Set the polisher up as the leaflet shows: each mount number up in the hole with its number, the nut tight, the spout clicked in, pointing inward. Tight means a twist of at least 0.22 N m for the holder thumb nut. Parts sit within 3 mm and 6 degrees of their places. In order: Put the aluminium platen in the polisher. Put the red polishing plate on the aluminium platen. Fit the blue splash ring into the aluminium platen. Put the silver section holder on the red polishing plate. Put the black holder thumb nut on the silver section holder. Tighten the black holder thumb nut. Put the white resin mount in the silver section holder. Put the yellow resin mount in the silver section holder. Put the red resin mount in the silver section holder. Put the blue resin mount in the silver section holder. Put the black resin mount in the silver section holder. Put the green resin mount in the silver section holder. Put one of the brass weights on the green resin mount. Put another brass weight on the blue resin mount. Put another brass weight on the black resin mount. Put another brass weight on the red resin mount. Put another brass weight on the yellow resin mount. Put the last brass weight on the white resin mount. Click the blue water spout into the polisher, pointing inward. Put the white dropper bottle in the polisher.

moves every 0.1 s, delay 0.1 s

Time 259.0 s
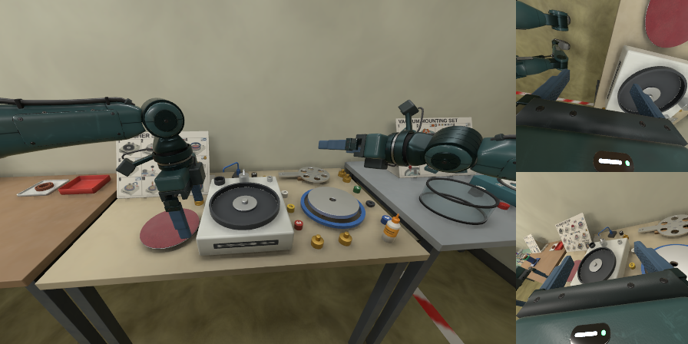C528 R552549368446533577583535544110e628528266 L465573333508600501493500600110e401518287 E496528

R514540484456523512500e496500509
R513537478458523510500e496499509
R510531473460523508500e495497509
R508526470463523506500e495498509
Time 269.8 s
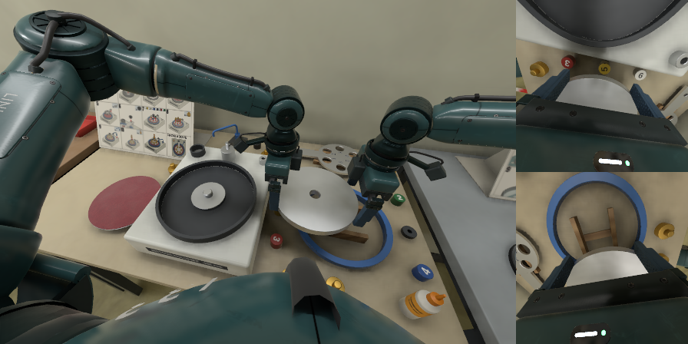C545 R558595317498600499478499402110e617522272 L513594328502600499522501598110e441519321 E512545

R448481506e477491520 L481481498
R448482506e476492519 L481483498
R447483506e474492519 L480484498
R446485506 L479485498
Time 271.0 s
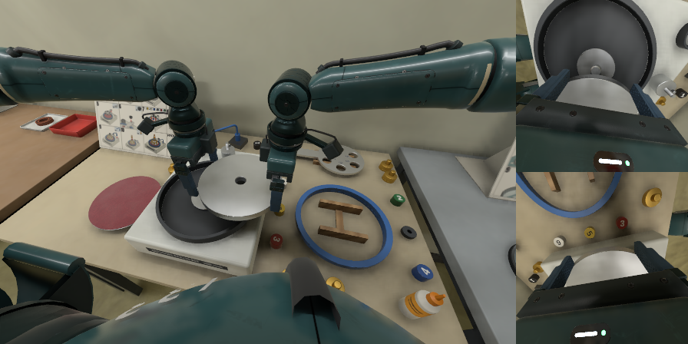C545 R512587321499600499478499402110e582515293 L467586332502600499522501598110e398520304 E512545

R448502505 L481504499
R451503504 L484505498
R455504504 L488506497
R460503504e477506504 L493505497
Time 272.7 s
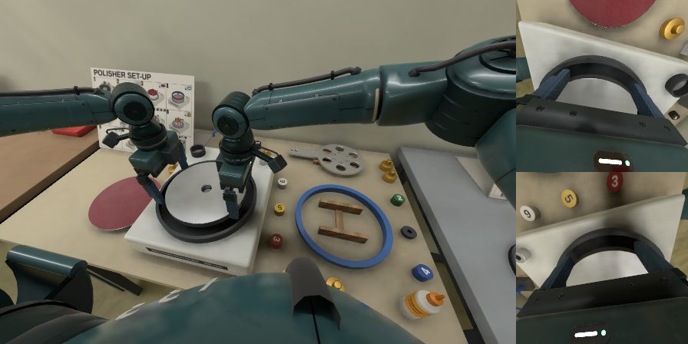C545 R492597322499600500479500402110e561522298 L446596333503600500522500598110e383530290 E512545

R483503501 L516505496
R483500501 L516502495
hold
hold
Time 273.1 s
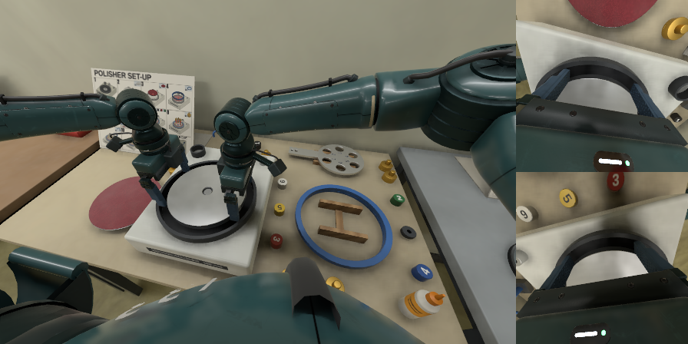C545 R492599323499600500478499402110e561524299 L446598333503600500522500598110e384531291 E512545

R486500501 L512501496
R489500500 L509501497
R491500499 L507501497
R492500499 L506501498
R494500499 L504501498
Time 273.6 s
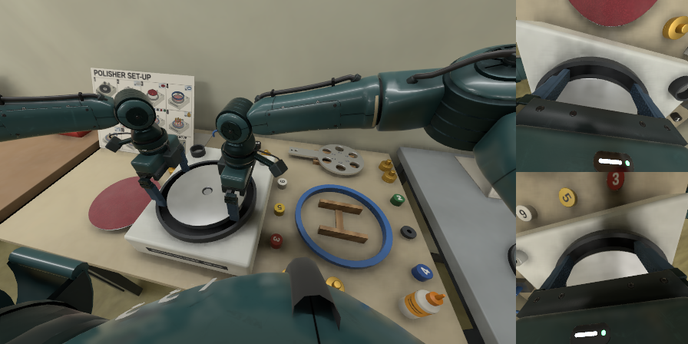C545 R491599323497600500478499402110e562523299 L446598333504600499522500598110e383531290 E512545

R496500498 L502501498
R499500498 L499501499
R502500497 L496501500
R506499496 L493499501
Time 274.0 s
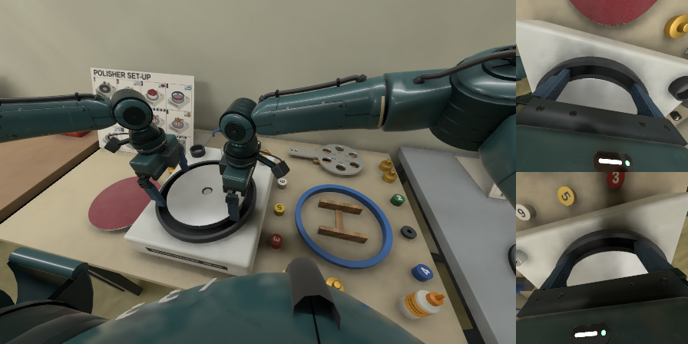C545 R491599322494600501478499402110e563524299 L446598333507600499522500598110e382532289 E512545

R508496496 L490496501
R506483497e508487496 L489484501e496495492
R501473499e504483495 L490472501
R499478499 L490469501
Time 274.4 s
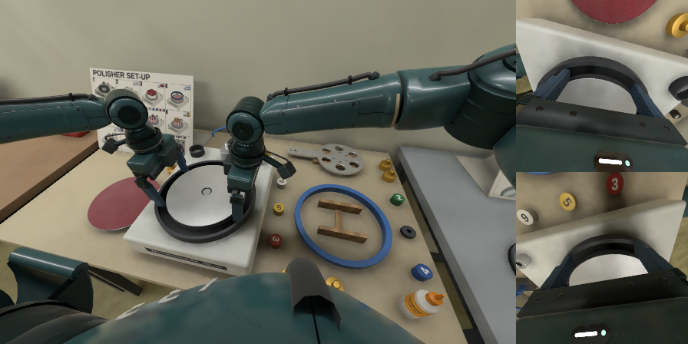C545 R494596321492600501478499402110e566521297 L446598332510599498522500598110e381532287 E512545

R499508498 L504509495499500499500 B500500500
hold
hold
hold
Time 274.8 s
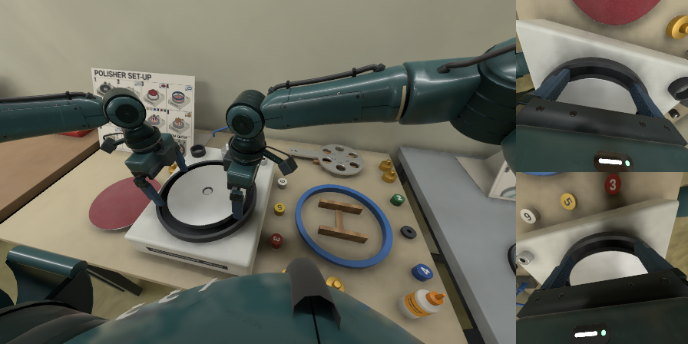C545 R494595321493600501478499402110e567521298 L446597332511599498521500598110e381532287 E512545

hold
R500497500 L500499500
R500495500 L500496500
R500494500 L500493500
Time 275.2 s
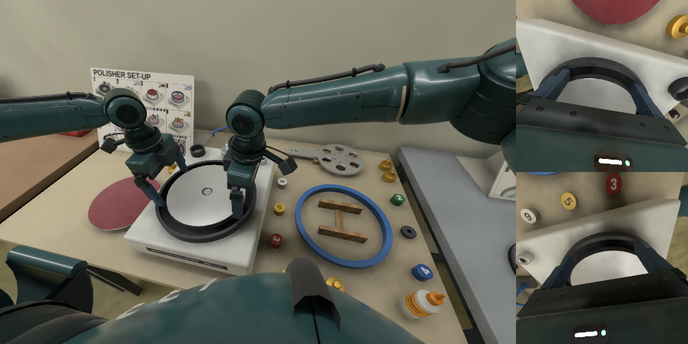C545 R494594321493600501478499402110e567520298 L446597333511599498521500598110e381532287 E512545

R500494500 L500490500
R500494500 L499487500
R500495500 L499486500
R500497500 L500490500
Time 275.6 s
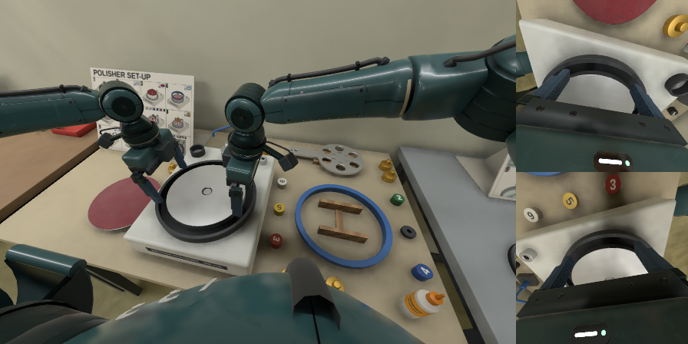C545 R494592321492600501478500402110e567519297 L446593333511599498521500598110e381531287 E512545

hold
hold
hold
B500501500
B500504499
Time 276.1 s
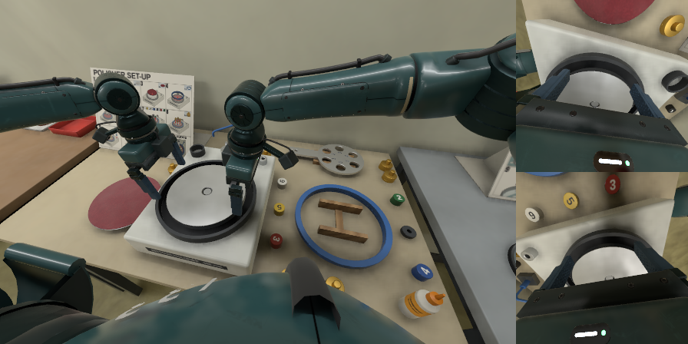C545 R494591321493600501478500402110e567519297 L446591333511599498521500598110e381531286 E512545

R500500500 B500509499
B499514500
B499518500
B499522500
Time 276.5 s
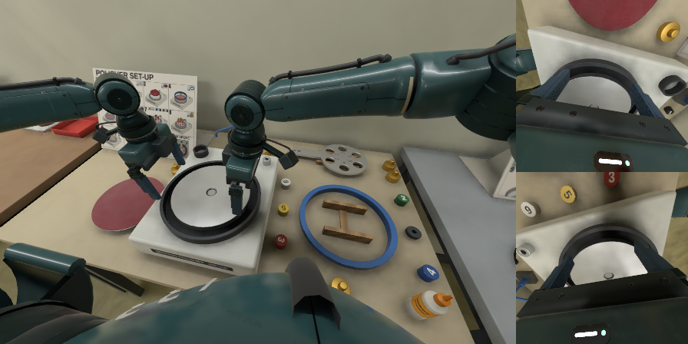C545 R494591321492600501478499402110e568519297 L445591333511599498521500598110e382531286 E512545

B500526499
B500530499
B499533499
B499535499
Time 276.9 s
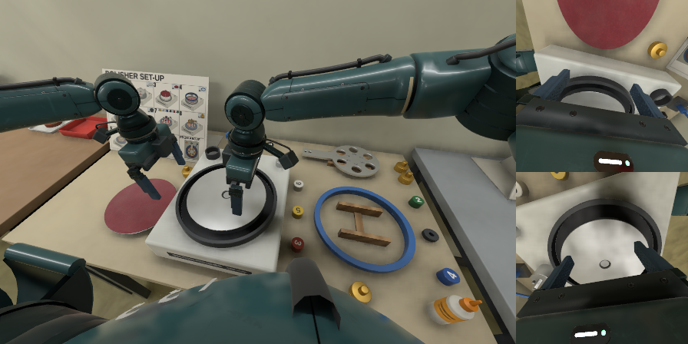C545 R494591321492600501478499402110e569519297 L445591333511599498521500598110e382531286 E512545

B499536499
B499537499
B499538499
B499539499
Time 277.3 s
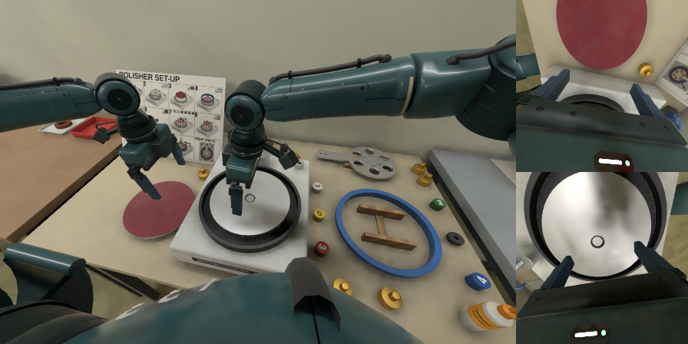C545 R494591321493600501478500402110e569519297 L445591333511599498521500598110e383531286 E512545

B499538499
B499537499
B499535499
B499532500
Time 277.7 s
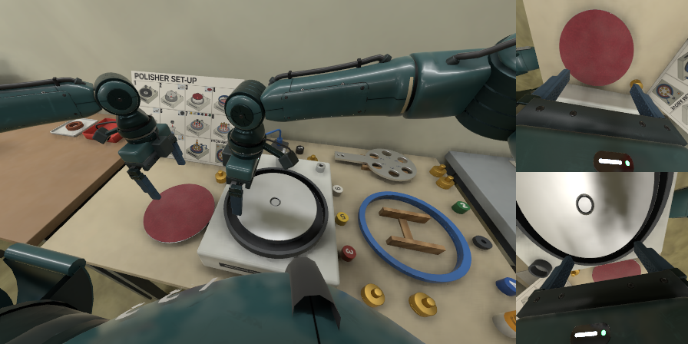C545 R494591321493600501478500402110e569519297 L445591333511599498521500598110e383531286 E512545

B499529500
B499527499
B499523499
B500519500
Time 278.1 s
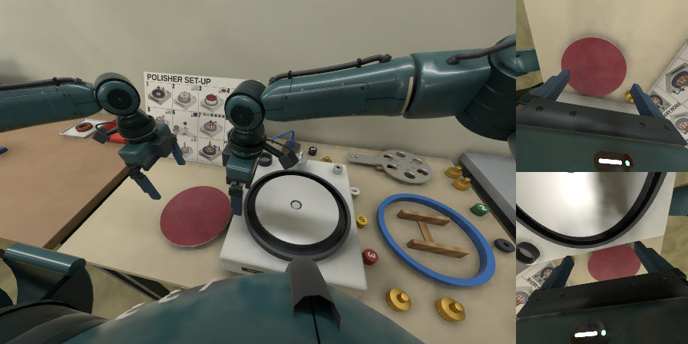C545 R494591321493600501478500402110e569519297 L446591333511599498521500598110e382531286 E512545

B500514500
B500510499
hold
hold
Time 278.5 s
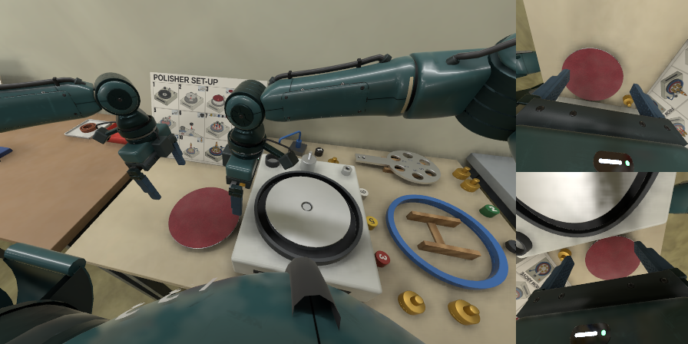C545 R494591321493600501478500402110e568519297 L446591333511599498521500598110e381531286 E512545

hold
hold
hold
R496515498 L496513498
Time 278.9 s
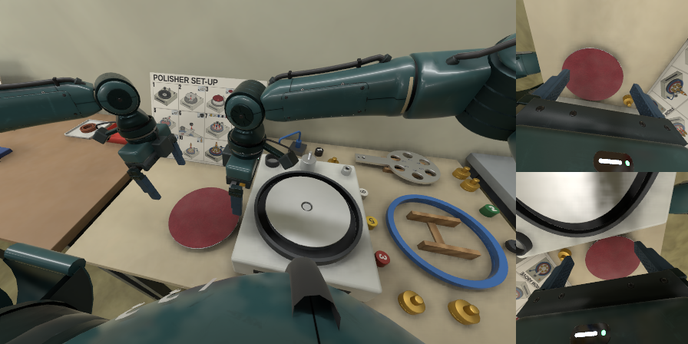C545 R494591321493600501478500402110e567519297 L446591333511599498521500598110e381531286 E512545

R490531495 L492526496500500501500
R482540491500499499500 L489536495500499502500
R479538490e476518505 L488537495501499502500
R490533495500499500500e487515503 L489534495
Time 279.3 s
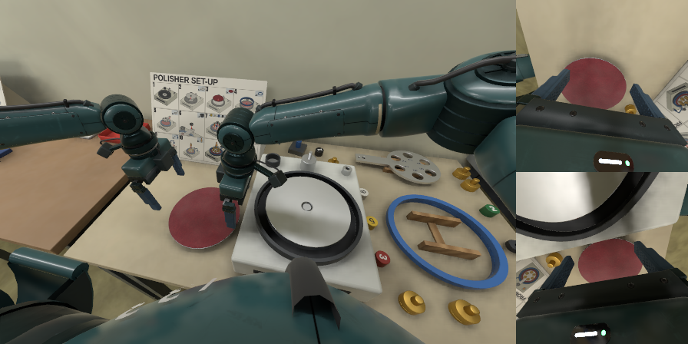C545 R489603319493600501479500402110e563525299 L442602331509600498520500598110e380534285 E512545

R504526502500499500500 L491528495501500501500
R508515504 L495516498
R504505502 L498505499500500501500
hold
